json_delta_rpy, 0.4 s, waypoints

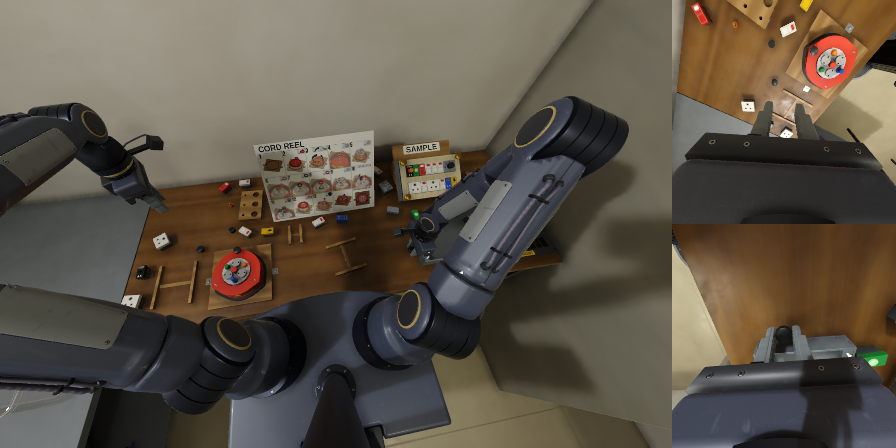R 312 -334 845, 0 0 -100, 100 0 0, 23. L 441 381 1117, 0 0 -100, -91 -42 0, 31. Base. Camera 39 -11 1589, 49 -8 -87, -16 -99 0

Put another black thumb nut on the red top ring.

{"right": {"position": {"x": -1.4, "y": 21.3, "z": 51.2}, "rotation": {"roll": 0.1, "pitch": 0.1, "yaw": -0.2}, "grip": 0.10}, "left": {"position": {"x": -0.2, "y": 0.3, "z": -0.4}}, "base": {"forward": -0.2, "left": -0.5, "turn_left": 0.0}}
